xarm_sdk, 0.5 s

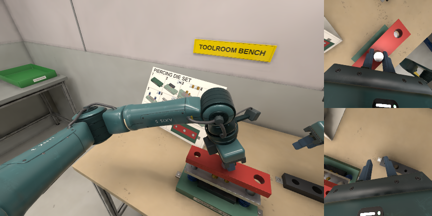R 515 -356 1032, 33 11 -94, 32 -95 0, 34. L 399 -110 1033, 12 -35 -93, -95 -31 -1, 24. Base. Camera 116 19 1389, 80 18 -57, 22 -98 0
right.set_servo_cartesian([515.2, -356.2, 1032.5, 179.8, -20.1, 18.6])
right.set_gripper_position(260)
left.set_servo_cartesian([398.5, -109.6, 1032.5, -179.7, -21.7, -72.1])
left.set_gripper_position(188)
base.move(0.0, 0.0, 0.0)

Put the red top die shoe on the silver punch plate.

right.set_servo_cartesian([515.0, -356.3, 1033.0, 179.8, -20.2, 18.6])
left.set_servo_cartesian([399.0, -109.1, 1023.1, -179.6, -21.8, -72.1])
left.set_gripper_position(3)
